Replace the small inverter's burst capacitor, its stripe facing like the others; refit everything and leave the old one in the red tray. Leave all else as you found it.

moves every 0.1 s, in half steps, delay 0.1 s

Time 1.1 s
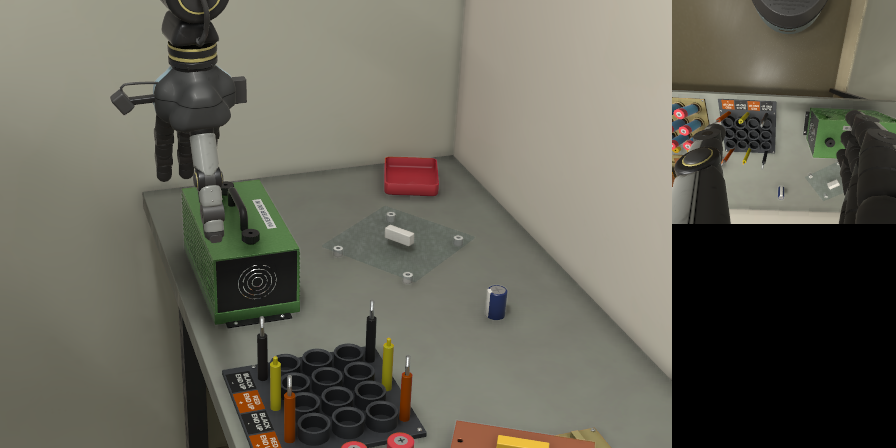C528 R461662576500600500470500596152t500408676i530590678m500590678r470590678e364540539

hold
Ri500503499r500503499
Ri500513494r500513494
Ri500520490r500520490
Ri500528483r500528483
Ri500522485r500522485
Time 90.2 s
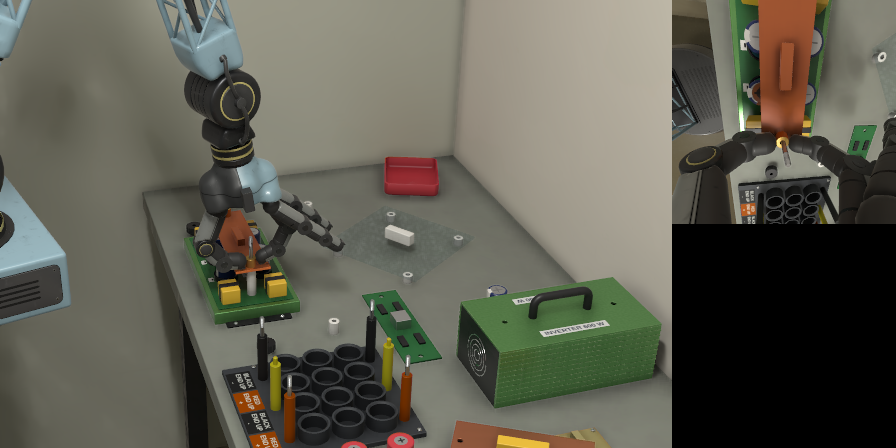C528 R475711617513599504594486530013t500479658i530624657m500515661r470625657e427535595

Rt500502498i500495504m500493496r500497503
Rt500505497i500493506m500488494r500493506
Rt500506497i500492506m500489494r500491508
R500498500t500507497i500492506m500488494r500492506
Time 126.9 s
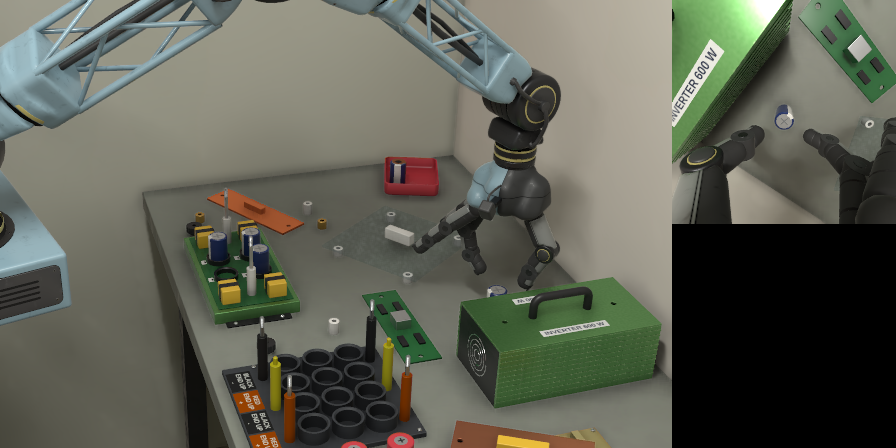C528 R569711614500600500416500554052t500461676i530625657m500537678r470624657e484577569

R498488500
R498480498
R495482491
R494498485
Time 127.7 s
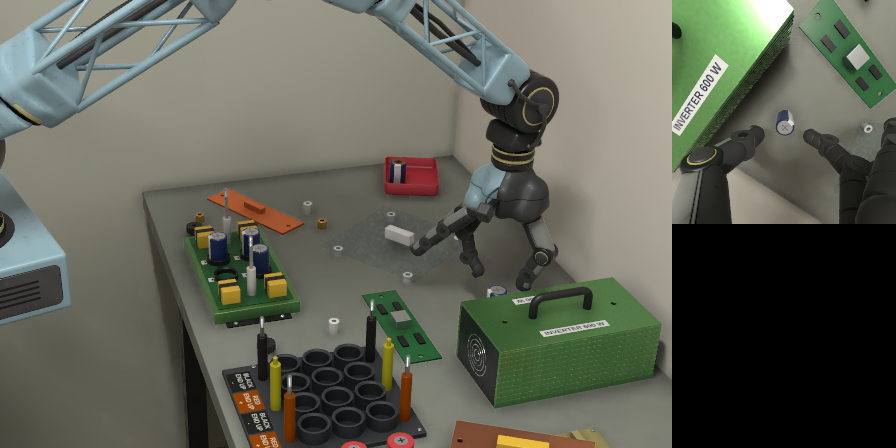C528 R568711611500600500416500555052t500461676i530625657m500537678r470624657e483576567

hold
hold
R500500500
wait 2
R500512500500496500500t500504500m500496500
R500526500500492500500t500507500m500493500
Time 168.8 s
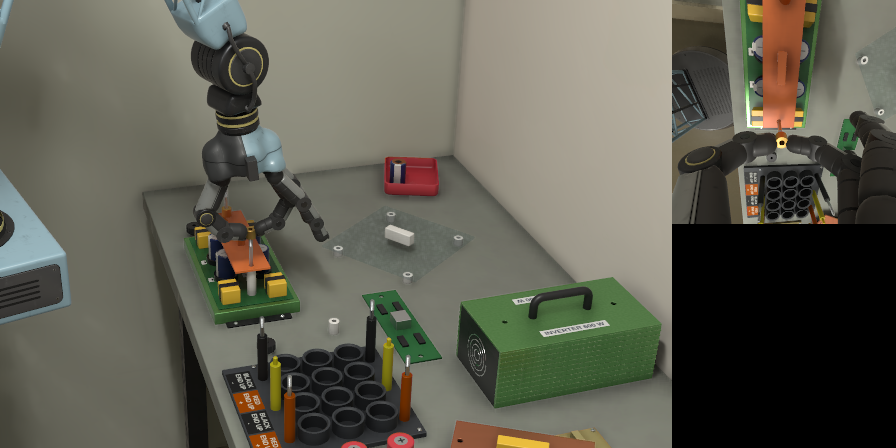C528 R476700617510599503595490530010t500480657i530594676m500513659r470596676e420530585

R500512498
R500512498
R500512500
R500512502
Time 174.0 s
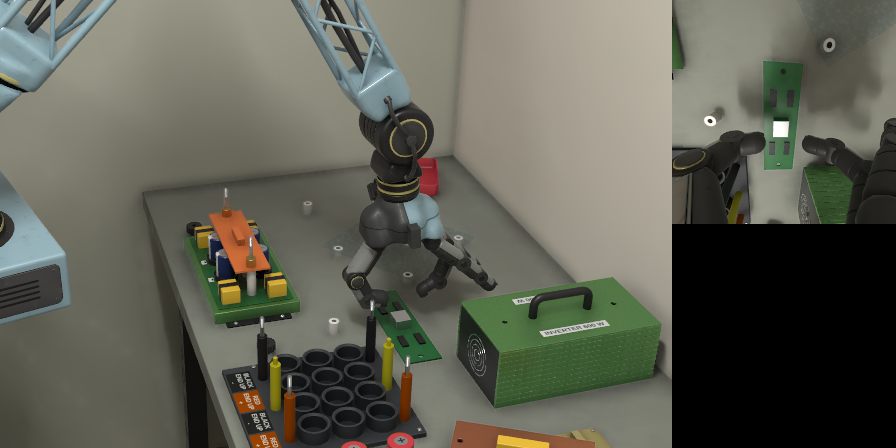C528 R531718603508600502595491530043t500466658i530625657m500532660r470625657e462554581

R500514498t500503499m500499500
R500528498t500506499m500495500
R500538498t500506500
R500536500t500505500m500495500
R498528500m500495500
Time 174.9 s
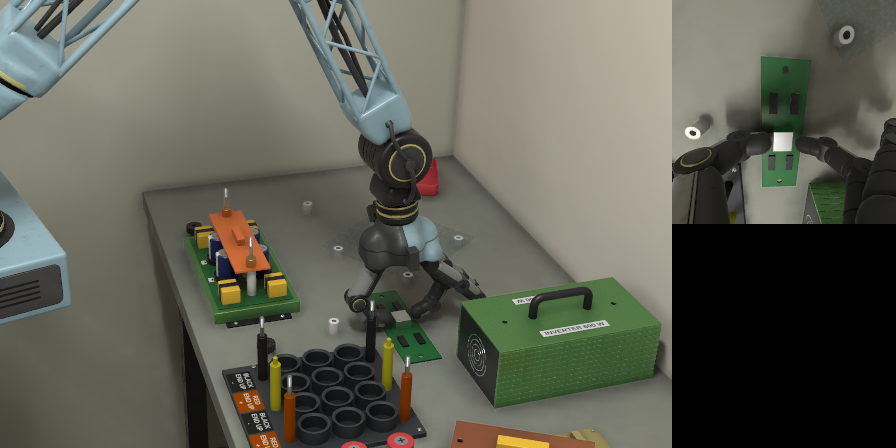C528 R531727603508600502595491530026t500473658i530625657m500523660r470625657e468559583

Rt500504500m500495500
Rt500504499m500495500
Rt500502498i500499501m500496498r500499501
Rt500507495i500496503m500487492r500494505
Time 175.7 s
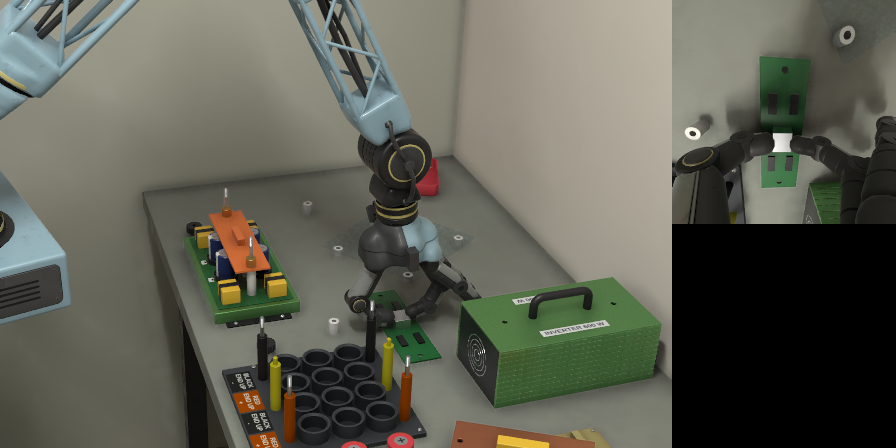C528 R531727603508600502595491530017t500477657i530617664m500517658r470616664e468559583

R500492500i500492506r500492505
R500480500i500492505m500476486r500492505
R500466500i500492505r500492505
R500438500i500494504r500492505
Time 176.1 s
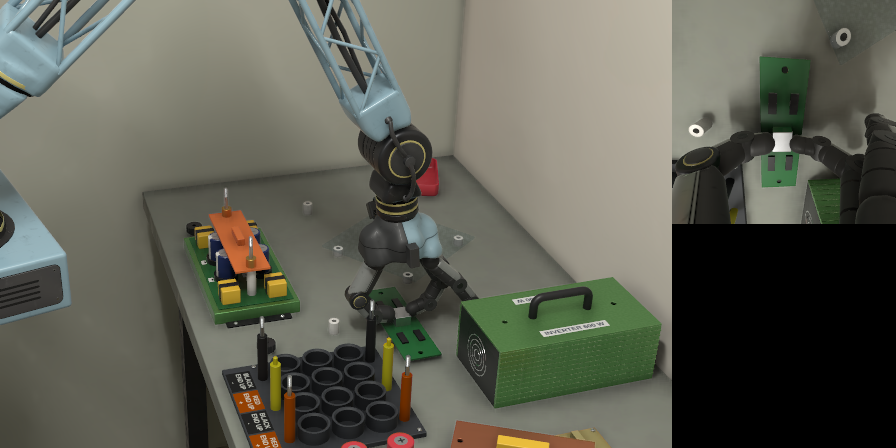C528 R531724603508600502595491530017t500477658i530607671m500517659r470606670e465557582

R498414500i500493504r500492505
R498392500i500495503r500493504
R496388501i500498501e431444472
R485390506i500498501r500498501e426446477
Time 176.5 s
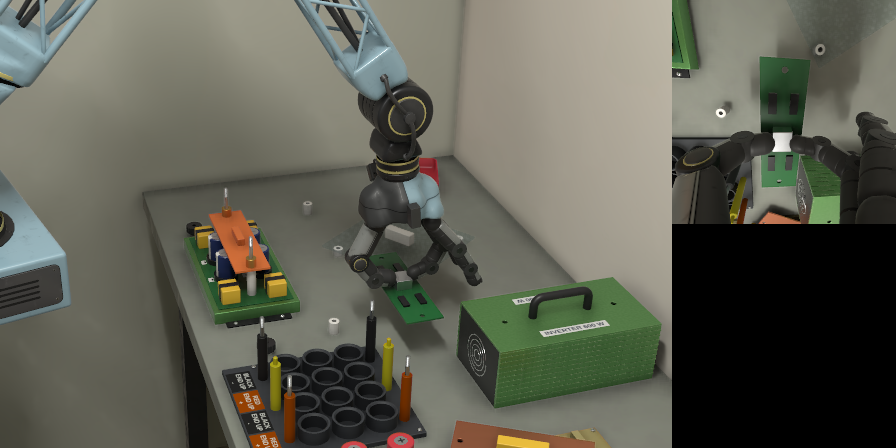C528 R531707603509600502595491530017t500477658i530601674m500517659r470598675e457549580

R466398517
R440416533
R420440544
R406468550
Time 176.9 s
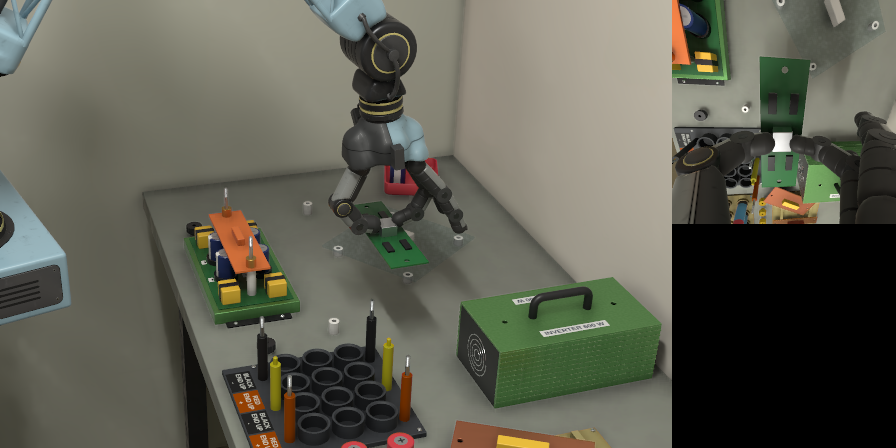C528 R520687609509600502595491530017t500477658i530600675m500517659r470597676e437536578

R401486553
R397502556
R399508555
R399514553
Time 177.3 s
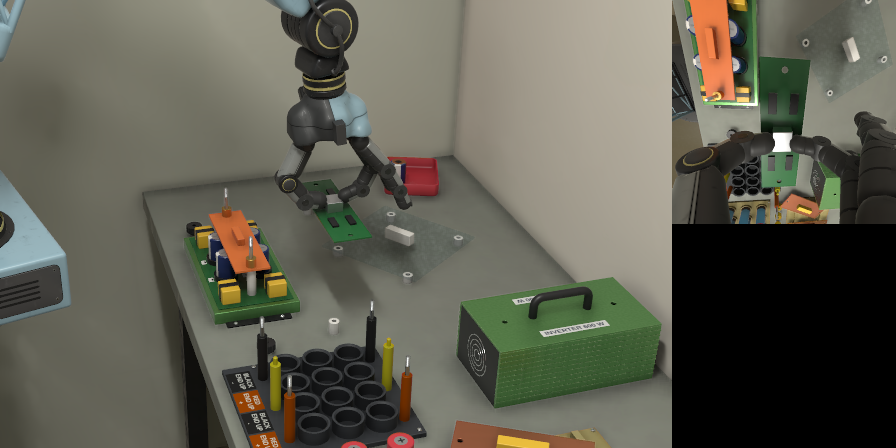C528 R503686619509600502595491530017t500477658i530600675m500517659r470597676e427532581

R399516553
R399518553
R403518553
R412518545
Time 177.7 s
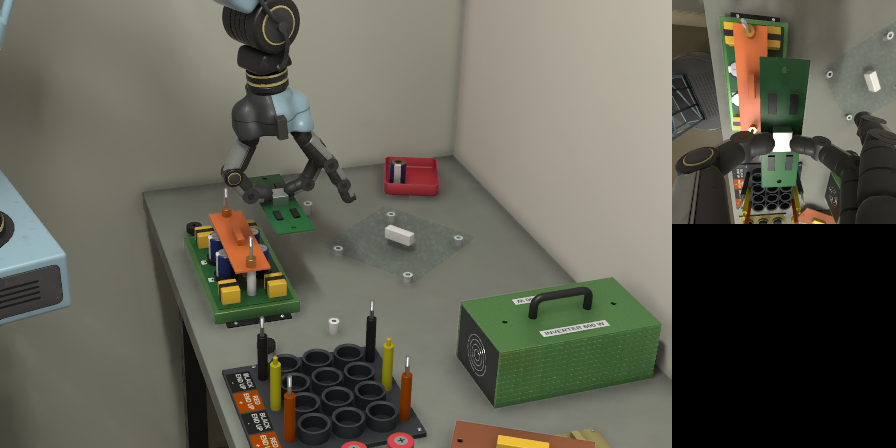C528 R480690631509600502595491530017t500477658i530600675m500517659r470597676e417529586

R427518537
R451522525
R472524516
R489516506
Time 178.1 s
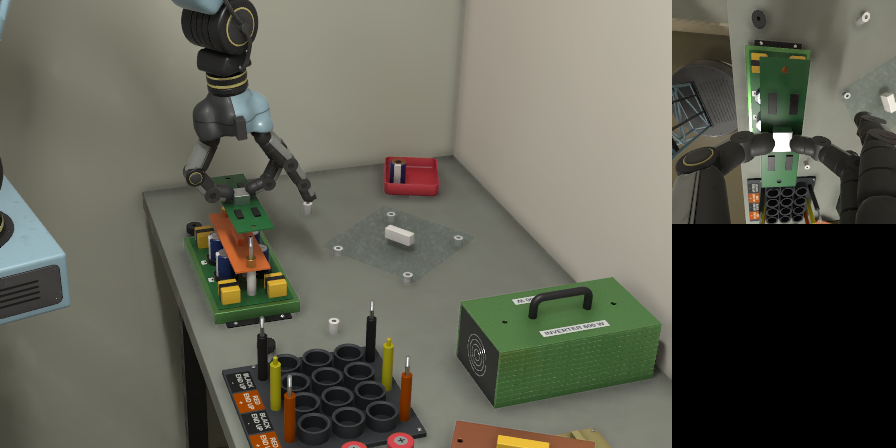C528 R469694637509600502595491530017t500477658i530600675m500517659r470597676e415529590

R496506501
hold
hold
hold
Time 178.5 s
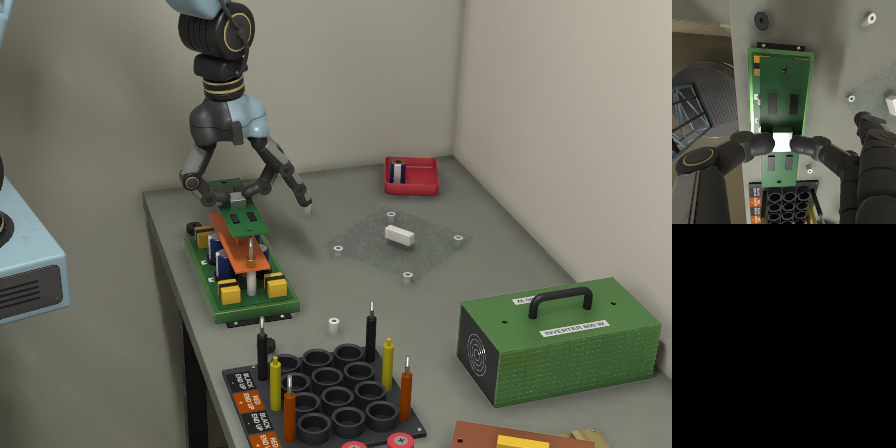C528 R469695637508600502595491530017t500477658i530600675m500517659r470597676e416530590

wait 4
R500500502
R502504502
R502508502502500500500
R502512500
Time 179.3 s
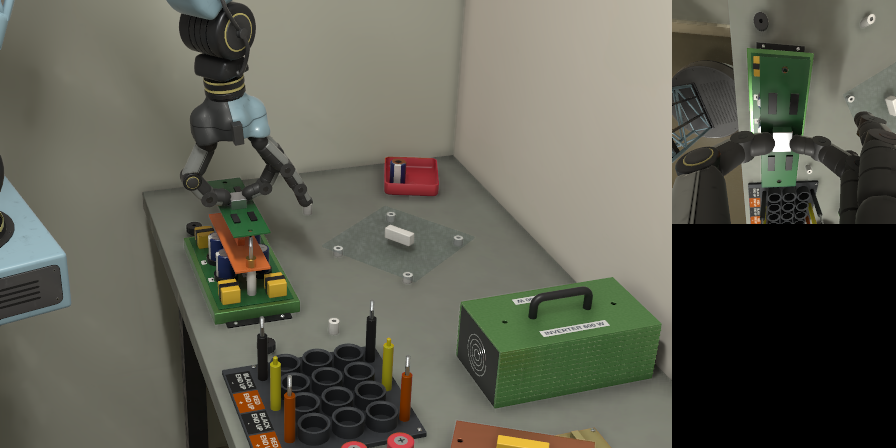C528 R469695637508600502595491531017t500477658i530600675m500517659r470597676e416530591

R500512500
R498512500
R498510500
R500506500
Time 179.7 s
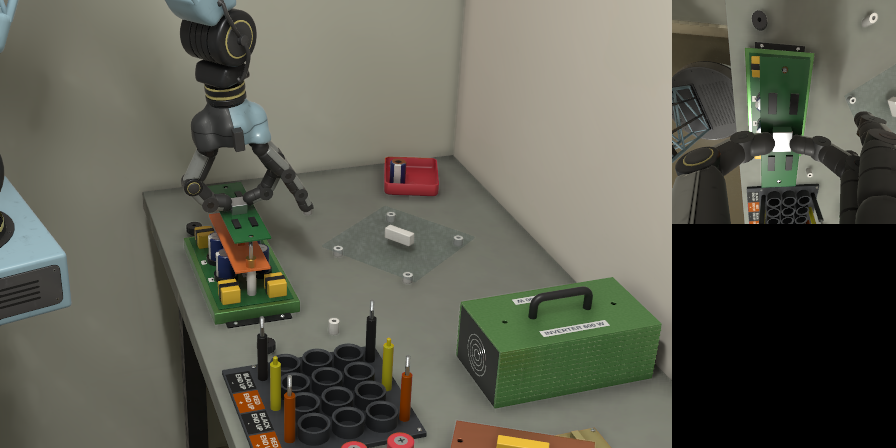C528 R469698637508600503595491530017t500477658i530600675m500517659r470597676e418531592

hold
hold
hold
R500506498
R500514498
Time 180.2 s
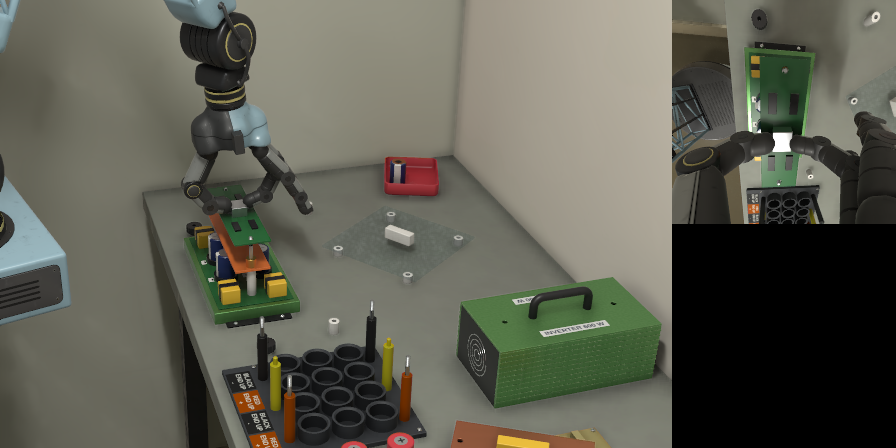C528 R469698638508600503595491530017t500477658i530600675m500517659r470597676e419531592

R500526500
R500530502
R500530500
R500522500
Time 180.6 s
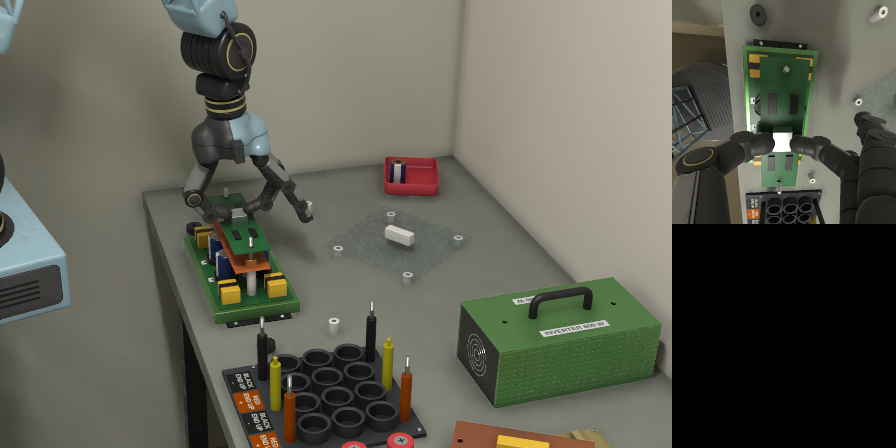C528 R469704638508600503595491530017t500477658i530600675m500517659r470597676e423533596

R500512498
hold
hold
hold
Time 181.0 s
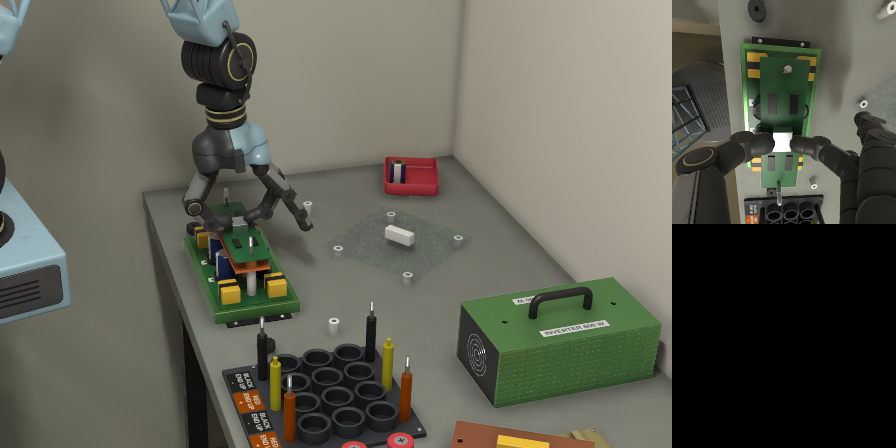C528 R469706637508600503595491530017t500477658i530600675m500517659r470597676e424534597

Rt500508496m500487494
Rt500500501m500499500
R500498500t500499500m500500501
Rm500500499
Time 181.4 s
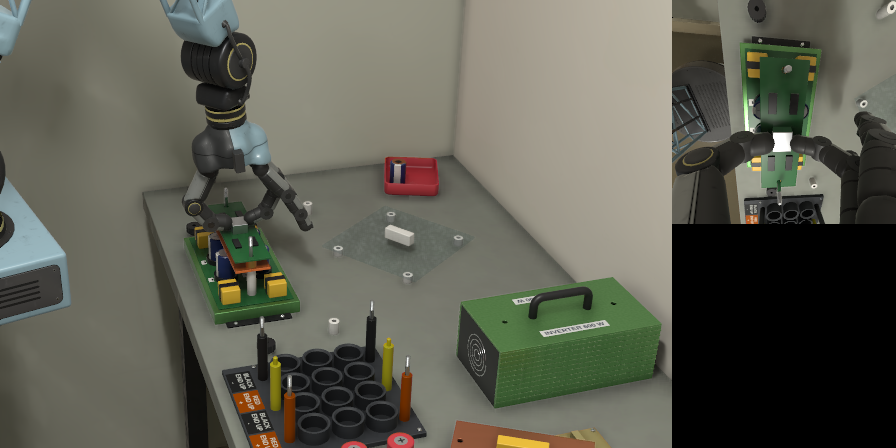C528 R469706637508600503595491530020t500476658i530600675m500518660r470597676e424534597

Rt500499499m500500499
Rt500499499m500501499
R500498500t500495499i500502499m500505499r500502499
R500494500t500491500i500513492m500511500r500514492
R500482500t500493500i500515491r500517490
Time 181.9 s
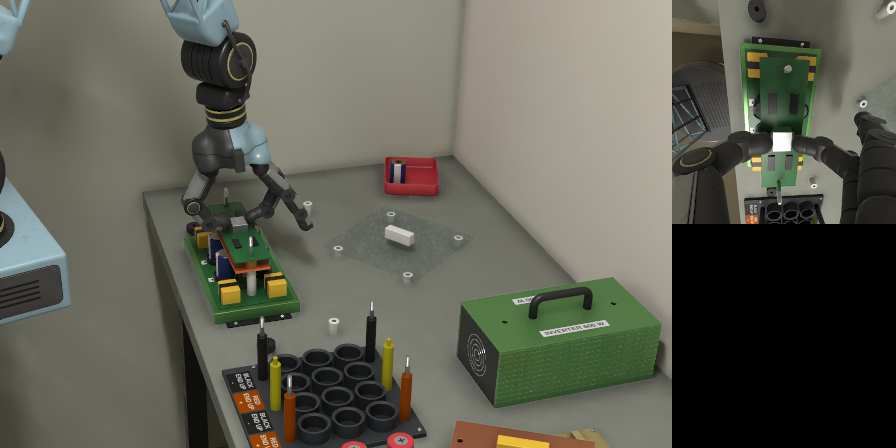C528 R469705637508600503595491530026t500472657i530601674m500521659r470598675e424534597

R500466500t500497501i500514490m500506501r500516490
R502440498500502500500i500511491r500512491
R509422491t500501500i500505496r500509493
R528432472500506500500i500506495
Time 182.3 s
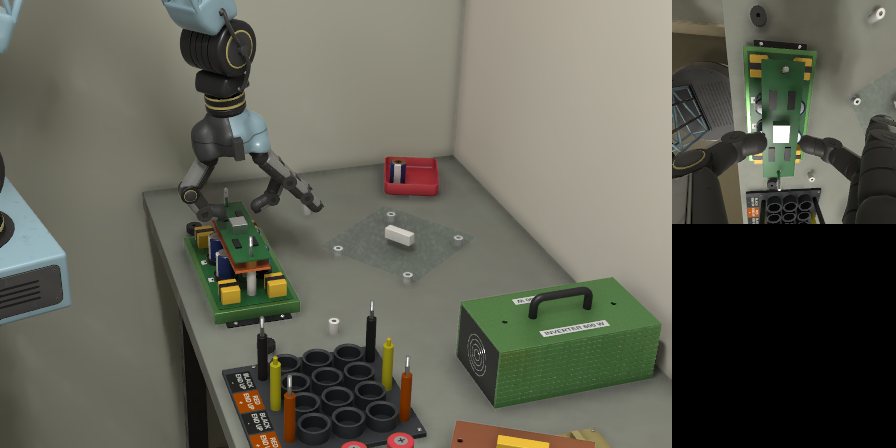C528 R469697637509600503595491530038t500468658i530614666m500529660r470617663e415529590

R551460448500510500500r500508493
R570496429500514500500i500505496r500505496
R579518420500516498500
R579532418500516498500
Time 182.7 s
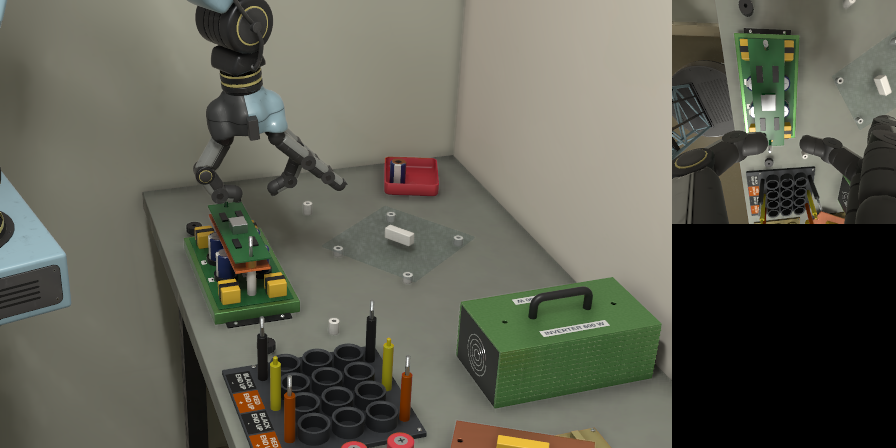C528 R478690628509600503597490524038t500468658i530617664m500529660r470624658e414528585

R579540420500516498500i500505496
R577546420499516496500i500504496
R576552424499514496500e575530489
R568562429497514496500e583536490
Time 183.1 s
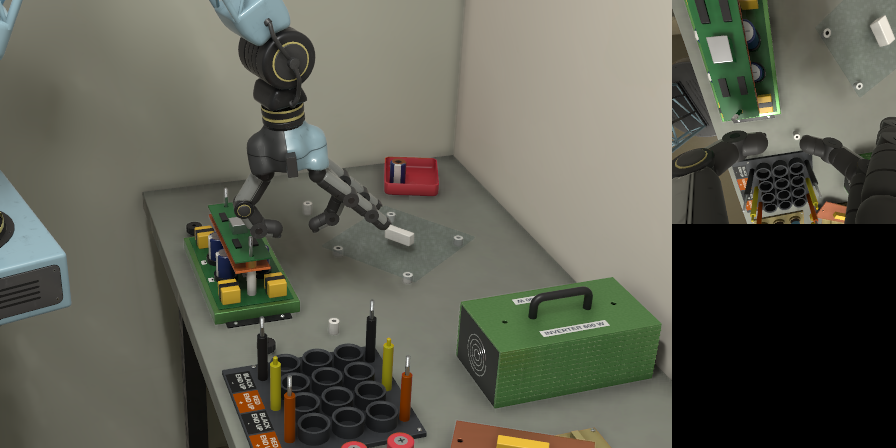C528 R494697612510599502599490513038t500468658i530623659m500529660r470624657e427532583

R562572438497512496500e586542495
R540578458500508498500e580544510
R521578477500504498500e570544520
R507564493
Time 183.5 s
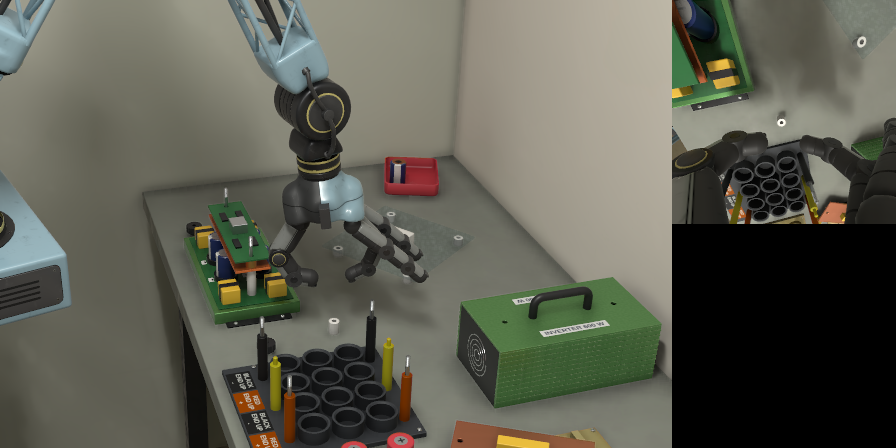C528 R506713599511599501599489505038t500468658i530625657m500529660r470624657e447543582

R502546500
R498524500
hold
hold
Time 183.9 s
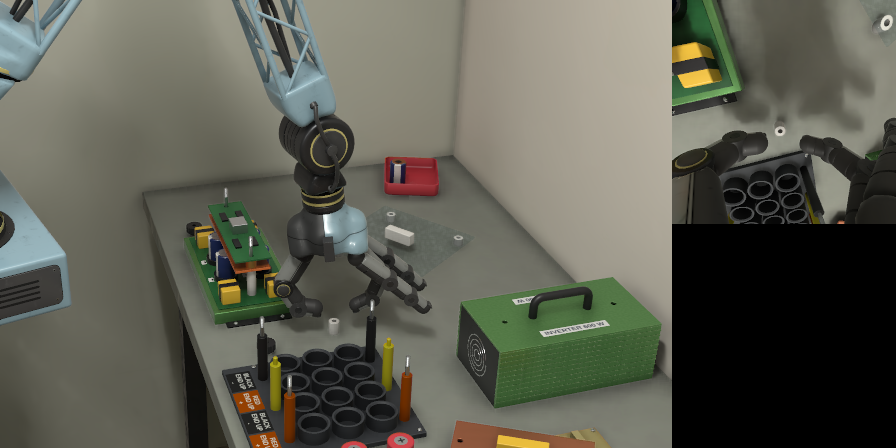C528 R507721598512599500599488505038t500468658i530625657m500529660r470624657e452547585

hold
hold
R500510502t500504500m500497500
R498522502t500505500m500495500
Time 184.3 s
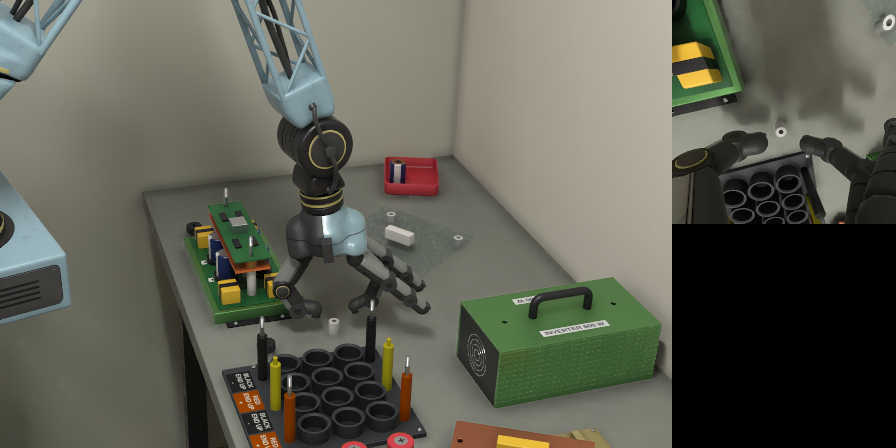C528 R506722599512599500599488505037t500469658i530625657m500529660r470624657e452547585

R498530502m500495500
R500530500t500503500m500495500
R500522500t500503500m500495500
R500516500m500495500
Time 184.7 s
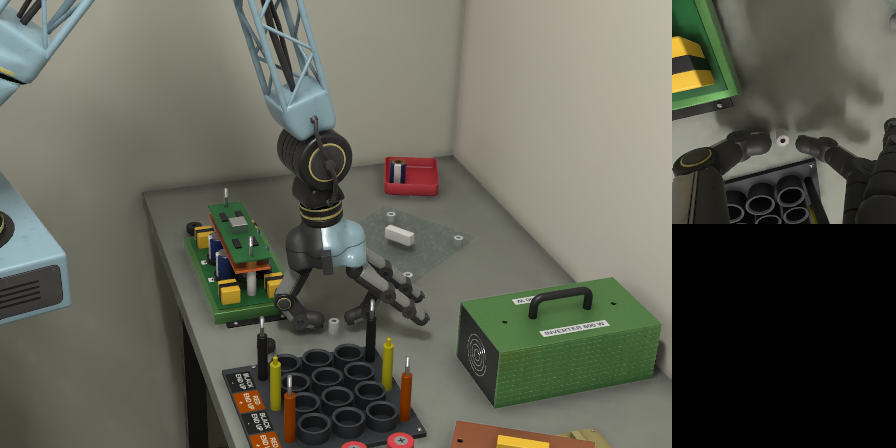C528 R506727599512599500599488505027t500473658i530625657m500523660r470624657e456550587

R500508500t500503500m500495500
Rt500503500m500495500
Rt500504500m500495500
Rt500504500m500495500
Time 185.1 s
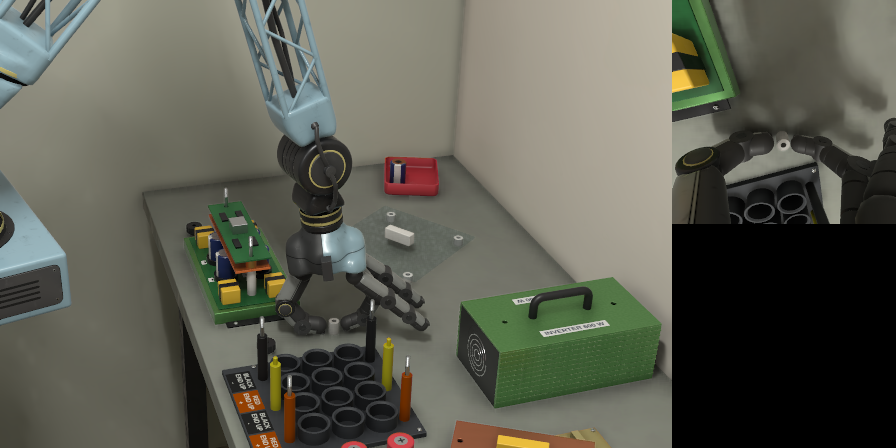C528 R506729599512599500599488505017t500476658i530625657m500517660r470624657e458551588

Rt500504500m500495500
Rt500501500m500498500
Rt500502499i500498502m500496498r500499501
Rt500504497i500494505m500492495r500495504
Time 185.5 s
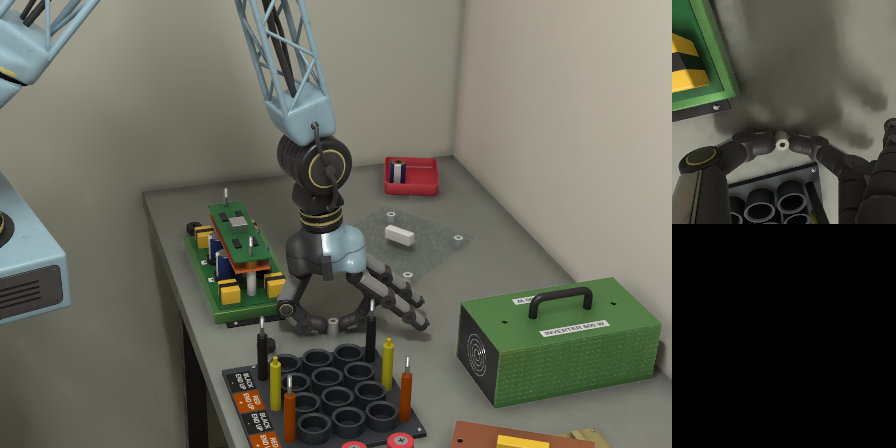C528 R506729599512599500599488505013t500478659i530625657m500515661r470624657e458551588

Rt500506496i500493506m500489493r500493506
Ri500492506m500490494r500493506
R500498500t500507497i500492506m500489495r500492506
R500492500i500492506r500492506
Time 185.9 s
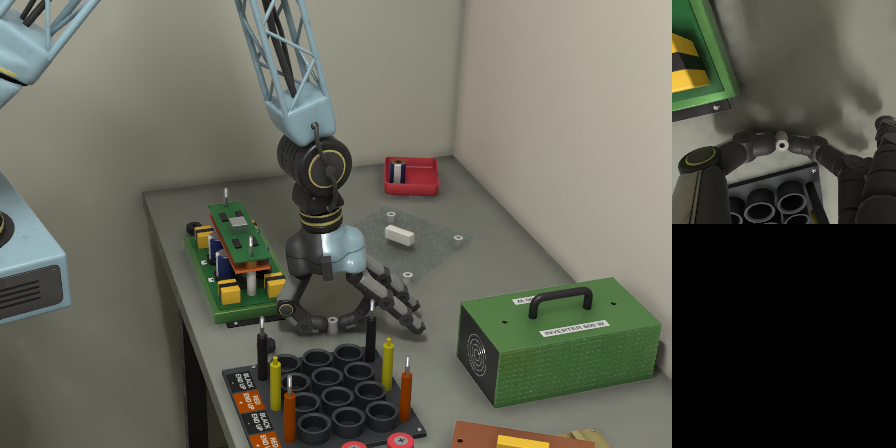C528 R506729599512599500599488505010t500479657i530616664m500513659r470617664e458551588

R498482500i500492505r500492506
R496470503i500492505r500492505
R483450511500496500500i500492505r500493504
R468436519500492500500i500492505r500497502
